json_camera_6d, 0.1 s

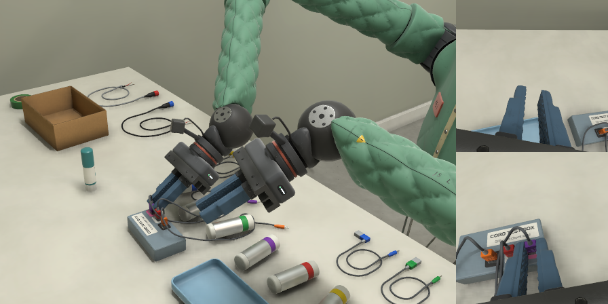R -137 98 1052, -69 72 -10, -54 -43 72, 12. L -30 84 798, -83 55 5, -26 -47 84, 16. Camera 651, 2 -87 -49
{"right": {"position": [-0.137, 0.098, 1.052], "rotation": [-0.477, -0.554, -0.683, -0.543, -0.425, 0.724], "gripper": 0.012}, "left": {"position": [-0.030, 0.084, 0.798], "rotation": [-0.486, -0.689, -0.538, -0.259, -0.474, 0.841], "gripper": 0.016}}

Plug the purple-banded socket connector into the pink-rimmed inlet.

{"right": {"position": [-0.137, 0.098, 1.052], "rotation": [-0.481, -0.549, -0.684, -0.542, -0.427, 0.723], "gripper": 0.000}, "left": {"position": [-0.029, 0.083, 0.798], "rotation": [-0.485, -0.690, -0.538, -0.260, -0.474, 0.841], "gripper": 0.016}}
